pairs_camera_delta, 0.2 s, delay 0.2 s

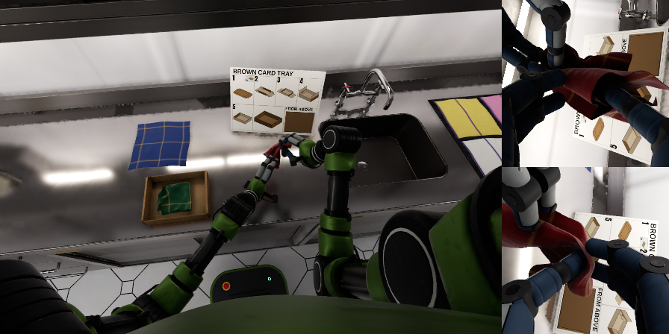R 116 -74 791, -59 -29 75, -19 -85 -48, 0, tips 0 -7 143, 12 9 146, -12 8 145. L 79 -13 813, 52 -78 34, 4 42 91, 35, tips 0 26 145, 12 -25 146, -12 -25 146. Base. Camera 928, 0 -48 -88

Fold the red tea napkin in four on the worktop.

R: position x=+0 y=+0 z=+0 thumb thumb_x=+0 thumb_y=+6 thumb_z=-2 index index_x=+0 index_y=-7 index_z=-3 middle middle_x=+0 middle_y=-5 middle_z=-2 | L: position x=+1 y=-1 z=+0 grip=-7 thumb thumb_x=+0 thumb_y=-4 thumb_z=+0 index index_x=+0 index_y=+4 index_z=+0 middle middle_x=+0 middle_y=+4 middle_z=+0 | base forward=+0 left=+0 turn_left=+0.0
